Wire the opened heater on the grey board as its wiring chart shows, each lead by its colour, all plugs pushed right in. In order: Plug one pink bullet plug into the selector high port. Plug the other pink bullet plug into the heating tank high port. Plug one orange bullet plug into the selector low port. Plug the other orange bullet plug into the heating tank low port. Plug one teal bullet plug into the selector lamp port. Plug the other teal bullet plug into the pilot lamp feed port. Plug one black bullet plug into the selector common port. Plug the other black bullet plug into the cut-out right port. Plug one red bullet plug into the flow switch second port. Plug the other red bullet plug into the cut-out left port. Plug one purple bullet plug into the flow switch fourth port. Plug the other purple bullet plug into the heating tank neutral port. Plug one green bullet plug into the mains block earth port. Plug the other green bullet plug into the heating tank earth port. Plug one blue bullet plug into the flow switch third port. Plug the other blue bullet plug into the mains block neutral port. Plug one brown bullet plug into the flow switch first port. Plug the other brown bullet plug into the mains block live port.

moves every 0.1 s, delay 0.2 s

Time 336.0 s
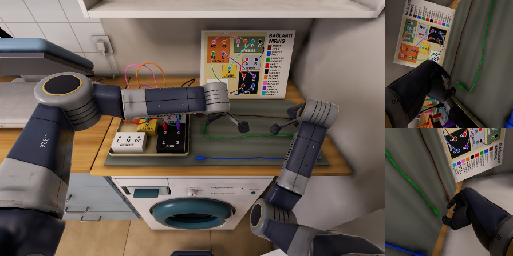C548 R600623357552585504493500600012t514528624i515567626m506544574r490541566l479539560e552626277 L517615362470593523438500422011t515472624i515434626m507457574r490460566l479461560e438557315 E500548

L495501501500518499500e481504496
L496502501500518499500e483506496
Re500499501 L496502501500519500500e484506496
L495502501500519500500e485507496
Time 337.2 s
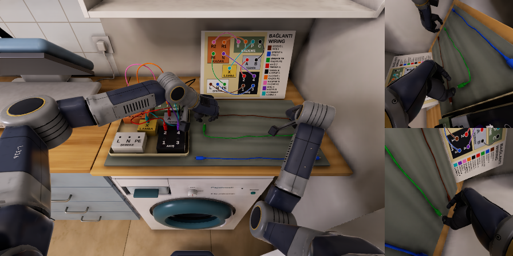C548 R600624357553585504493500600012t514528624i515567626m506544574r490541566l479539560e552627276 L513620365498593537400500495011t515472624i515434626m507457574r490460566l479461560e420568310 E500548

L499507499500506500500
L499504499500503500500
hold
hold
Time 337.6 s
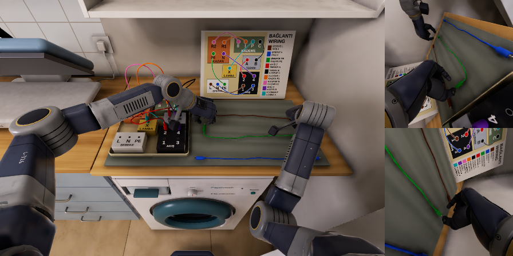C548 R600624357553585504493500600012t514528624i515567626m506544574r490541566l479539560e552627276 L512624365504593537401500511011t515472624i515434626m507457574r490460566l479461560e420574309 E500548

hold
hold
R500500499
R501500499
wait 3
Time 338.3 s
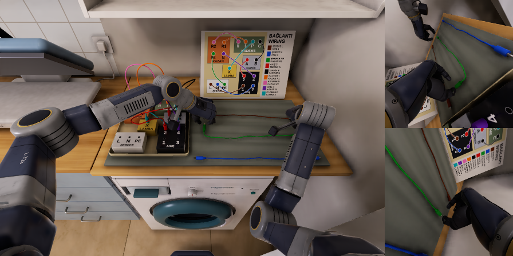C548 R600624357553585504493500600012t514528624i515567626m506544574r490541566l479539560e552627276 L512624365505593537401500512011t515472624i515434626m507457574r490460566l479461560e420574309 E500548

R499505500501500494500
R498511500501500487500
R498514499501500484500
R498516499502500483500
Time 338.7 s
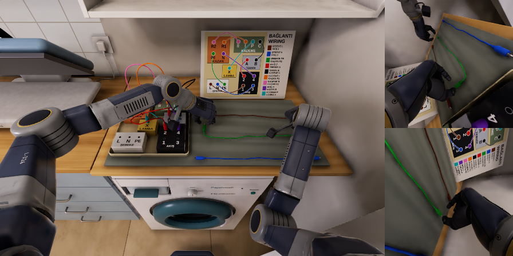C548 R601625357556583504493500600012t514528624i515567626m506544574r490541566l479539560e551628274 L512624365505593537401500512011t515472624i515434626m507457574r490460566l479461560e420574309 E500548

R498517499502500484500
R498515499501499487500
R499508499
R500502499500500498500
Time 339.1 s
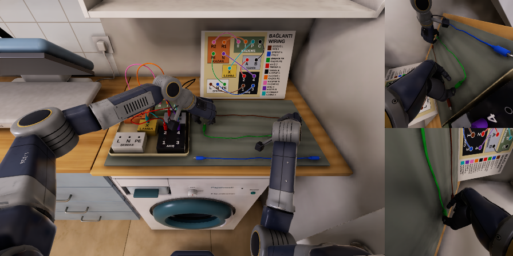C548 R601632358575566505493500600012t514528624i515567626m506544574r490541566l479539560e550632263 L512624365505593537401500512011t515472624i515434626m507457574r490460566l479461560e420574309 E500548

Rt501500500
R500501499
Rt501504500i500496500
hold
Ri501495500
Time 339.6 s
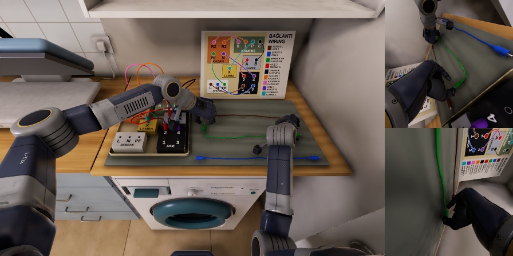C548 R601633358579561506493500600012t514528624i515566625m506544574r490541566l479539560e550633261 L512624366505593537401500512011t515472624i515434626m507457574r490460566l479461560e421574309 E500548

Rt501504500i501494500
Rt501504500i501493499
Ri501492499
Rt500504500i501491499
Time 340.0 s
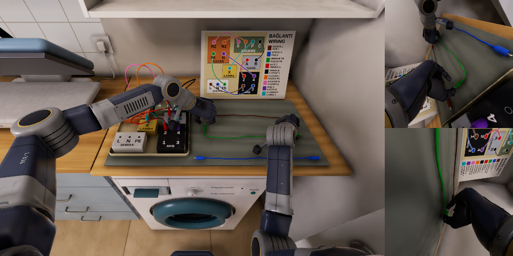C548 R601633358579561506493499600008t514532624i515564626m506544574r490541566l479539560e550633261 L512624366505593537401500512011t515472624i515434626m507457574r490460566l479461560e421574309 E500548

Rt500505500
Ri501491499
Rt500501500i501490499
Rt501505498i502489497
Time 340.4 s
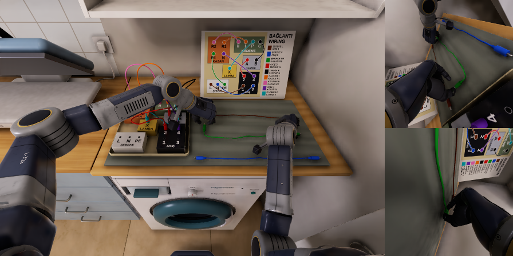C548 R601633358579561506492499600003t515535624i515561627m506544574r490541566l479539560e550633261 L512624366505593537401500512011t515472624i515434626m507457574r490460566l479461560e421574309 E500548

Rt502515494i504480492m500500497r500500498l500500498
Rt503525490i505472487r500500497l501500497
Rt503525489i505471486m500500497
R501502497t503524490m500500497r500500497l501501497
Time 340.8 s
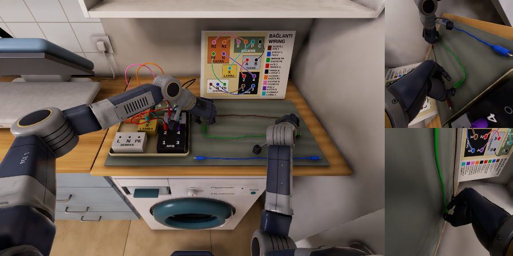C548 R601633358579561507492499600000t515536624i516559627m506544573r490541565l479539559e550633261 L512624366505593537401500512011t515472624i515434626m507457574r490460566l479461560e421574309 E500548

R500498497499501502500m500500497r500500497
R499493498499501504500m500500497l500500498
R498492499500501506500t503521492i503475489m500500497r500500497l500500498
R498493500500502508500t502514495i501482493m500500497l500500498
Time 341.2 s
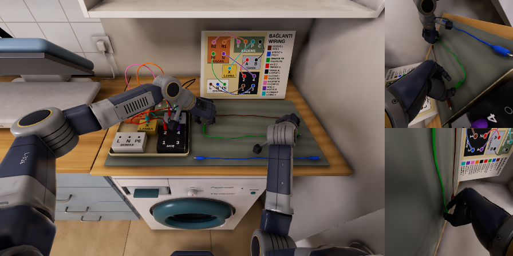C548 R600633358578562506493500600000t515537624i517558626m506544569r490541561l479540555e550633261 L512624366505593537401500512011t515472624i515434626m507457574r490460566l479461560e420574309 E500548

R498493500500503512500t502511497i501485495m500500497r500501497l500501498
R497492500500503515500m500500497l500501498
R497492500500503516500t502512496i502486495
R498491500500503517500t502514495m500501498r499501498
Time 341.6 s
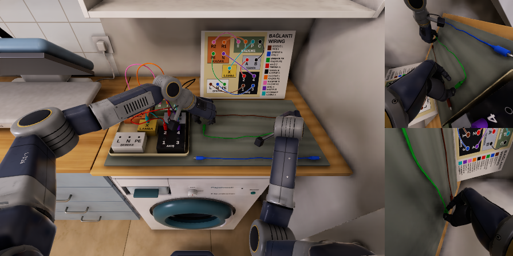C548 R599630358570572504496499600000t515536624i516558626m507544566r490541558l479540553e550631266 L512624366505593537401500512011t515472624i515434626m507457574r490460566l479461560e420574309 E500548

R499490500500504517500l500501499
R499490500501504516500
R499491500501503516500
R500491499500503517500
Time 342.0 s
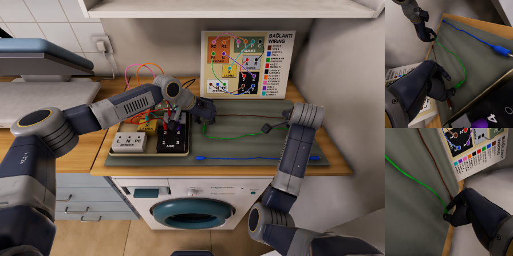C548 R597627358547588501502498600001t515536624i516558626m507545563r490542556l478541551e550627275 L512624365505593537401500512011t515472624i515434626m507457574r490460566l479461560e420574309 E500548

R500492499500504517500
R500493500500504516500
R500495500500503514500
R501496499501502512500
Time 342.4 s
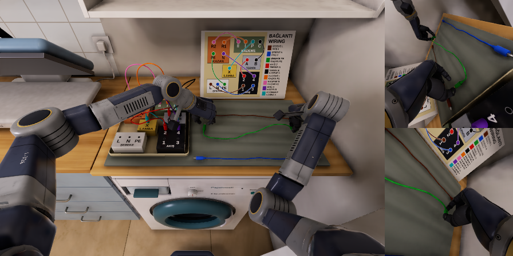C548 R597624359526597499507499600001t515536624i516558626m507545563r490542556l478542551e552622283 L512624365505593537401500512011t515472624i515434626m507457574r490460566l479461560e420574309 E500548

R500498499501501507500
hold
hold
hold
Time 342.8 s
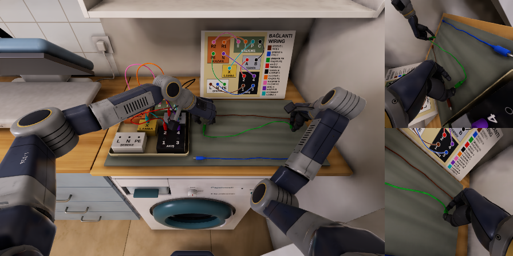C548 R596623359508600499511500599001t515536624i516558626m507545563r490542556l478542551e553619287 L512624365504593537401500512011t515472624i515434626m507457574r490460566l479461560e420574309 E500548

R500499499
hold
hold
L500503499505501499500e497500499
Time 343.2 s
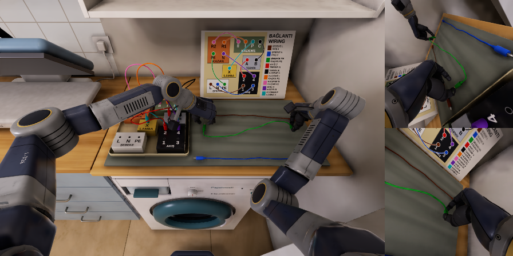C548 R596623359509600499511500599001t515536624i516558626m507545563r490542556l478542551e553619287 L512624365505593537401500512011t515472624i515434626m507457574r490460566l479461560e420574309 E500548

L499506498510501499500
L499508497513501498500
L499509497515502498500
L499510497515502498500
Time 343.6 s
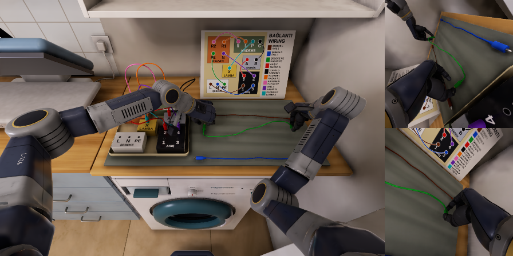C548 R596623359509600499511500599001t515536624i516558626m507545563r490542556l478542551e553619287 L512626366506589546401500513011t515472624i515434626m507457574r490460566l479461560e418574308 E500548

L499510497515502498500
L500511497515501498500
L500511497515501497500
L500511496513501497500
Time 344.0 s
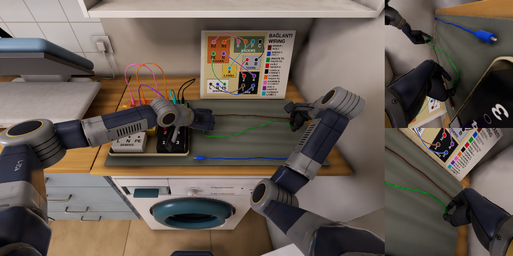C548 R596623359509600499511500599001t515536624i516558626m507545563r490542556l478542551e553619287 L512630366510575565401500516011t515472624i515434626m507457574r490460566l479461560e413578305 E500548

L500509497511500498500
L499504498
L499502499502500500500
L500502500i500501500
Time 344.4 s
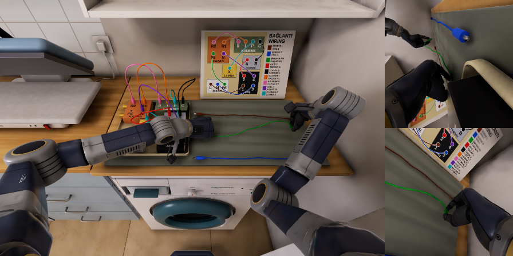C548 R596623359509600499511500599001t515536624i516558626m507545563r490542556l478542551e554619287 L512633365513563577401501516011t514472624i515434625m507457574r490460566l479461560e411589299 E500548

hold
Lt501497500i501505500
Lt501496500i501506500
Lt501495500i501506500
Lt501495500i501507499
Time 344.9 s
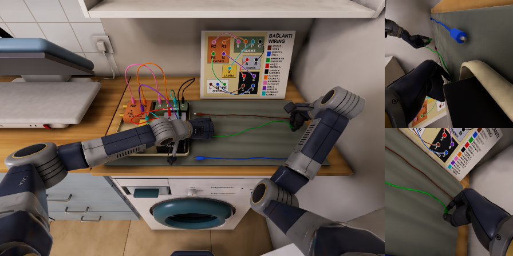C548 R596623359509600500511500599001t515536624i516558626m507545563r490542556l478542551e554619287 L512633365514561578401501517011t514472624i515435626m507457574r490460566l479461560e411591299 E500548

Lt501496500i501508499
Lt500495500i501508499
Li501509499
Ri502487496r500501500 Lt500495500i501510499
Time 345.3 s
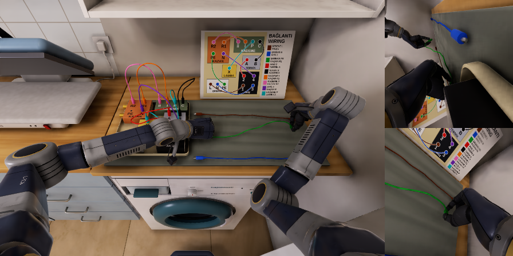C548 R596623359509600500511500599001t515536624i516558626m507545563r490542556l478542551e553619288 L513633365514561578401501517005t514467624i515438626m507457574r490460566l479461560e410591299 E500548

R499499499 Lt500499500i501508499
Lt502490497i503514495m500500499r500500499l500500499
Lt503481492i504523490m500500497r500500497l500500497
Lt504474489i506530486
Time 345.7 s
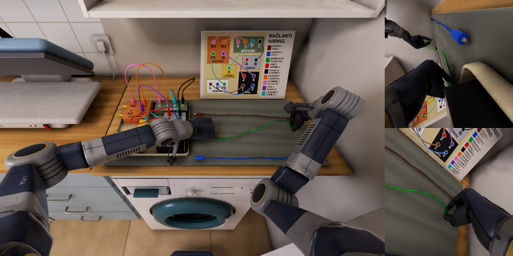C548 R596623359509600500511500599001t515536624i516558626m507545563r490543556l478542551e553619288 L513633365514561578401501517002t514465625i515440627m507457574r490460566l479461560e410591299 E500548

L497501501t503476489m500500497r500500497
R495498499500500501500 L500493503498498501500t503477490i506530486m500500497r500500497l501499497e503490507
R491497500500500502500 L505482507497497499500m500500497
R490496500 L510472510494494495500t502479492i505526489m500500497r500500497
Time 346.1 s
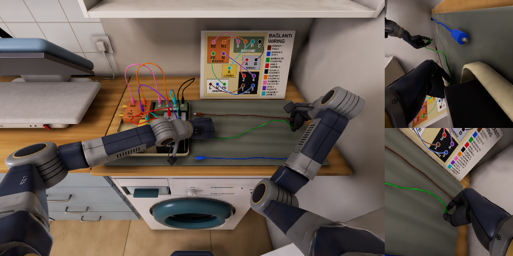C548 R596623359509600499511500599001t515536624i516558627m507545563r490543556l478542551e553619287 L513633365514561578401501517000t515462624i515441627m507456571r490460563l479461557e410591299 E500548

R489496500500500502500 L511467512490490492500t501486495i503518493m500500497r500500497l500500498
R487494501500500503500e493496504 L510465513489489491500t501489497i502515495m500500497l500500498
R484491502500499504500 L508465513489489491500i503515495m500500497r500499497l500500498
R482490502500499505500 L505466512489489490500t502488496m500500497l500499498
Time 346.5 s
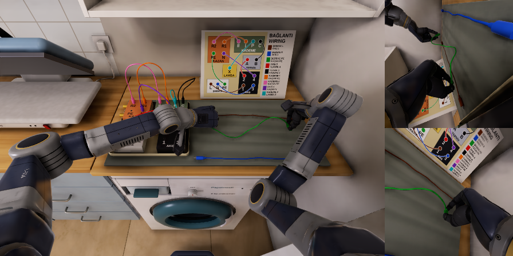C548 R593621359507600499511500599001t515536624i516558627m507545563r490543556l478542551e552619287 L516625369512566574401507509000t515463624i516442626m507456568r490460560l479460554e415586303 E500548

R482490503500499505500 L502467510489489490500t502486495
R481488504501499505500 L499467508489489490500
R482487504501499506500 L497468507489488490500t503486495i501514495m500499499r499498499l500499499e505487506
R483485505500499507500 L495470506490488491500
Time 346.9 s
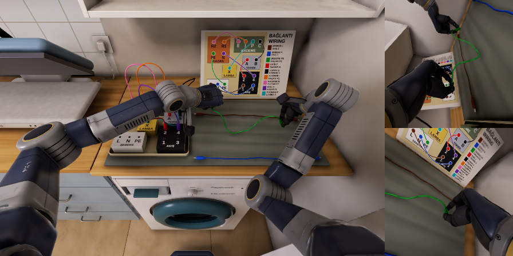C548 R585618360500600500510500600001t515536624i516558627m507545563r490543556l478542551e549617290 L519610374510577563403522490000t514465625i517443626m507456564r490459557l479459552e419582307 E500548

R483486505500499507500 L494471504490489491500
R483485505500500507500 L492472502489489490500
R483485505501499507500 L490473502489489490500
R483485506501499507500 L488475501489489491500e497488501
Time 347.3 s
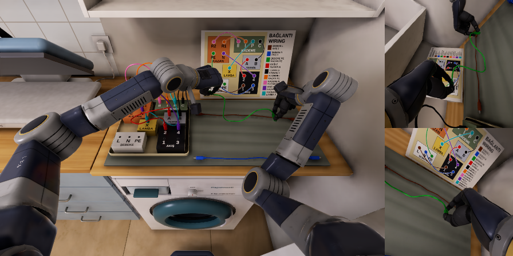C548 R576612363489599500508501600001t515536624i516558627m507545563r490543556l478542551e547613294 L517595378513586549412533466001t514465624i516443626m507455563r490457556l478458551e421577308 E500548

R483484506500499508500 L488476499489489491500
R484484506500499508500 L487477499489489491500
R484485505501499508500 L486479498489489490500
R484485505501499508500 L485481497489488490500
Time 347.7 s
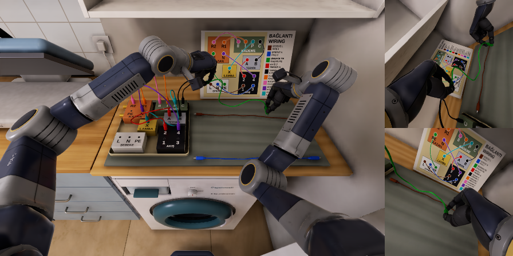C548 R568605367478598500507501600001t515536624i516558627m507545563r490543556l478542551e545608298 L513584378518591536425537445001t514465624i516443626m507455563r490457556l478458551e419573309 E500548

R484485505501499507500 L484482497489488491500
R484485505501499507500 L485483496489489491500
R484484505500499508500 L485485496489489491500
R484484504500499508500 L484487496489489490500
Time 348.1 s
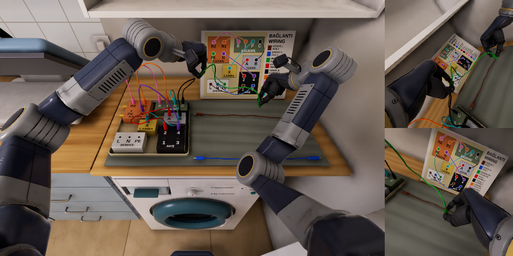C548 R560599369467594501505501600001t515536624i516558627m507545563r490543556l478542551e543603301 L506576377527593524442536427001t514465624i516443626m507455563r490457556l478458551e417570308 E500548

R484484504501499508500 L484488496489489490500e491496496
R483484504501499507500 L485490496488489491500
R484484503501499507500 L486491496488489491500
R485484502501499507500 L486492497489489491500
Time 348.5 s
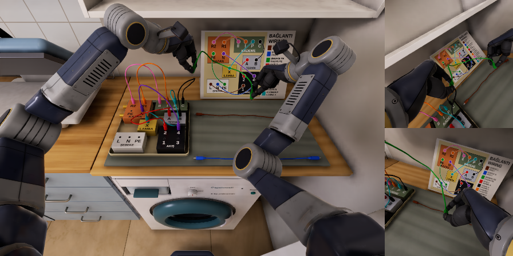C548 R554592372457590501504501600001t515536624i516558627m507545563r490543556l478542551e541599303 L501570375537592515459530414001t514465624i516443626m507455563r490457556l478458551e413569306 E500548

R485484502500499507500 L487493498489489491500
R486484502500499507500 L487494499489489490500
R487485501501499506500e491489503 L488494499489489491500
R489488500501499505500 L491494500491491493500
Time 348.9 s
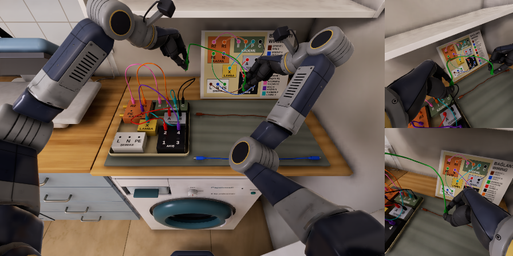C548 R545584374446584501502500600001t515536624i516558627m507545563r490543556l478542551e538594305 L494566374549587505481516403001t514465624i516443626m507455563r490457556l478458551e411568305 E500548

R492491499500500503500 L494494500493493494500
R494492499500500502500 L495492500495495496500
R494492499500500502500 L495491500496497497500
L497494500
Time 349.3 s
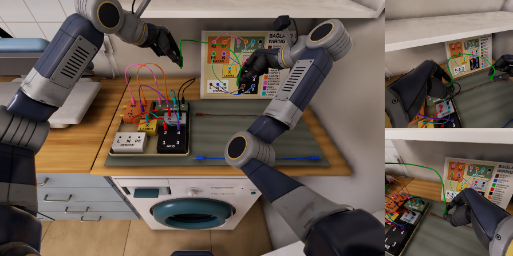C548 R540579374440580500501500600001t515536624i516558627m507545563r490543556l478542551e535591306 L490564374559580501496504400001t514465624i516443626m507455563r490457556l478458551e410568304 E500548

hold
hold
hold
hold
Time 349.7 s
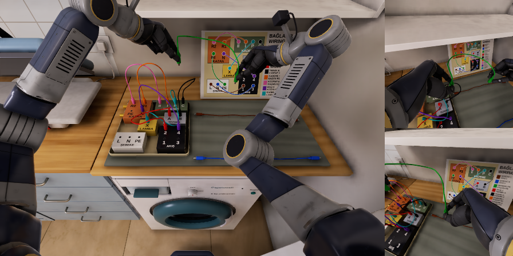C548 R538577374439579500501500600001t515536624i516558627m507545563r490543556l478542551e534590306 L489561375562579499499500400001t514465624i516443626m507455563r490457556l478458551e410567304 E500548

hold
L501499498t504486496i502513496
hold
L501500499
L501500499
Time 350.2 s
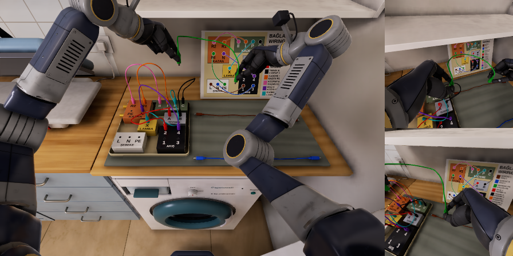C548 R539577374439579500501500600001t515536624i516558627m507545563r490543556l478542551e534590306 L489561375561579499499500400001t515465624i516442626m507455563r490457556l478458551e410567304 E500548

hold
Lt500488496i503515495
R500500498t502514495i503485494 L499500499t499486495i503516494
R493504496501503500500t502515495i503484494 L494502500501498500500t499485495i503517494
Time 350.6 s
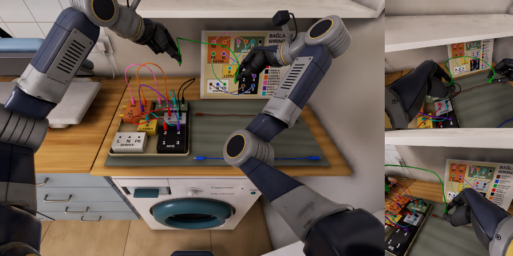C548 R539577374439579500501500600001t515536624i516558627m507545563r490543556l478542551e534590306 L489561375561579499499500400000t518464624i516441627m507455563r490457556l478458551e410567305 E500548

R484509494501506500500 L488505502501497500500
R474516490500509500500 L481508504501496501500e490505493
R466522487500513499500 L476509505502495501500e488507491
R462525484500515499500 L472511506502495500500e486509489
